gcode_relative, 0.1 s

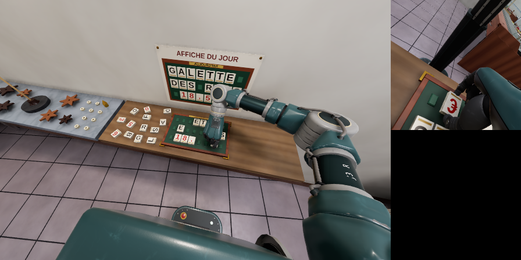R 437 -13 929, 0 -1 -100, -100 6 0, 23, tips 16 21 124, 15 73 125, 6 45 64, -10 43 57, -22 41 52. Base. Camera 125 14 1465, 55 12 -83, 21 -98 0

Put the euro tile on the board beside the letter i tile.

G91 G1 X-0.3 Y0.2 Z-0.4 A0.1 B0.0 C0.4 S7.7
M100 (thumb) -0.5 -2.5 0.6
M100 (index) -0.4 2.1 0.6
